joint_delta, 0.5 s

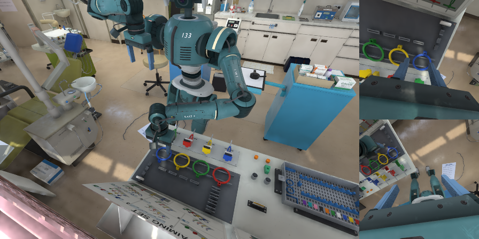R joints 118 17 -86 101 -61 96 -94, 352 -4 1228, 0 0 -100, 0 -100 0, 110. L joints 69 43 -78 92 75 -88 63, 491 217 944, -1 0 -100, 27 -96 0, 49. Torso joints 473. Base. Camera 780 549 1533, -57 -46 -69, -63 78 0

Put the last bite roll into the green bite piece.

L502282499096472570320500 B500500500
